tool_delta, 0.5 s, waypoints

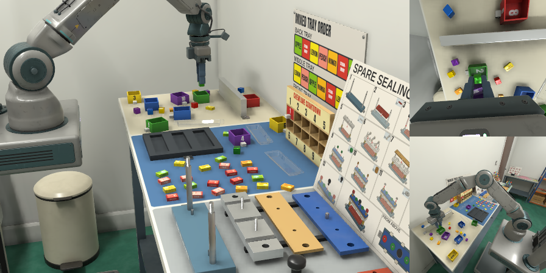R -25 480 1808, 1 100 0, 25 0 -97, 17. Base. Camera 558, -1 36 93, 100 3 0

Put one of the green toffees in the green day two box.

R497501514500500500496 B500500500
